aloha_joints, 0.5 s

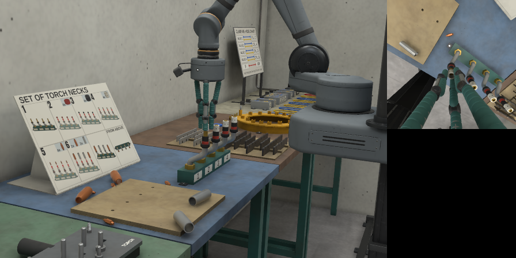R joints 43 -52 18 126 -11 42 100, 461 -62 171, 0 0 -100, 98 -20 0, 19. Torso joints 888. Base. Camera -125 1324 475, 40 -89 -21, -91 -42 3
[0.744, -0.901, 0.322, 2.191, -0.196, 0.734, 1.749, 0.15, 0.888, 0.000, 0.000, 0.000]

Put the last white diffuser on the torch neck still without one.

[0.748, -0.908, 0.367, 2.218, -0.173, 0.644, 1.779, 0.10, 0.888, 0.000, 0.000, 0.000]
